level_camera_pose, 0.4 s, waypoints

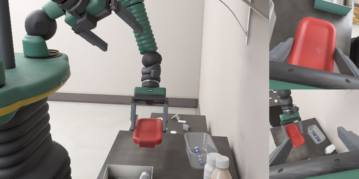R -37 127 870, 61 60 51, 79 -43 -43, 110. L 48 466 1057, -6 78 -62, -100 0 10, 97. Camera 551, 0 30 96, 100 0 0
R491532468561560551579457457110 L512616514494578438400500510097

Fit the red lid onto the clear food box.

L532608508500575434400500500080
